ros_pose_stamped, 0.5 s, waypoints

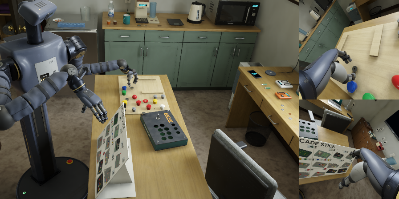R 500 -33 352, 0 0 -100, 97 26 0, 96, tips 15 -12 123, 21 106 124, 4 106 125, -13 107 122, -28 104 102. L 122 680 58, 0 0 -100, 0 -100 0, 42, tips 15 -18 124, 23 -75 125, 6 -75 125, -10 -40 66, -21 -39 60. Base. Camera 1284 -715 1130, -48 68 -55, 79 61 7
right_pose: {position: {x: 0.4998, y: -0.0335, z: 0.3520}, orientation: {x: 0.608, y: 0.794, z: 0.001, w: 0.001}}
right_gripper: {position: 0.0960}
right_thumb: {thumb_x: 0.0149, thumb_y: -0.0121, thumb_z: 0.1231}
right_index: {index_x: 0.0211, index_y: 0.1057, index_z: 0.1242}
right_middle: {middle_x: 0.0040, middle_y: 0.1063, middle_z: 0.1253}
right_ring: {ring_x: -0.0125, ring_y: 0.1067, ring_z: 0.1216}
right_little: {little_x: -0.0281, little_y: 0.1044, little_z: 0.1022}
left_pose: {position: {x: 0.1224, y: 0.6800, z: 0.0579}, orientation: {x: 1.000, y: 0.001, z: 0.002, w: 0.000}}
left_gripper: {position: 0.0421}
left_thumb: {thumb_x: 0.0155, thumb_y: -0.0180, thumb_z: 0.1240}
left_index: {index_x: 0.0233, index_y: -0.0749, index_z: 0.1252}
left_middle: {middle_x: 0.0064, middle_y: -0.0752, middle_z: 0.1249}
left_ring: {ring_x: -0.0098, ring_y: -0.0404, ring_z: 0.0658}
left_little: {little_x: -0.0214, little_y: -0.0390, little_z: 0.0596}
base: {forward: 0.0000, left: 0.0000, turn_left: 0.000}

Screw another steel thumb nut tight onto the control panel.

right_pose: {position: {x: 0.4996, y: -0.0337, z: 0.3521}, orientation: {x: 0.608, y: 0.794, z: 0.001, w: 0.001}}
right_thumb: {thumb_x: 0.0149, thumb_y: -0.0120, thumb_z: 0.1231}
left_pose: {position: {x: 0.1207, y: 0.6805, z: 0.0529}, orientation: {x: 1.000, y: 0.000, z: 0.000, w: -0.001}}
left_gripper: {position: 0.0414}
left_thumb: {thumb_x: 0.0154, thumb_y: -0.0199, thumb_z: 0.1240}
left_index: {index_x: 0.0233, index_y: -0.0730, index_z: 0.1252}
left_middle: {middle_x: 0.0064, middle_y: -0.0737, middle_z: 0.1249}
left_ring: {ring_x: -0.0099, ring_y: -0.0404, ring_z: 0.0657}
left_little: {little_x: -0.0209, little_y: -0.0391, little_z: 0.0589}
base: {forward: 0.0000, left: 0.0000, turn_left: 0.001}
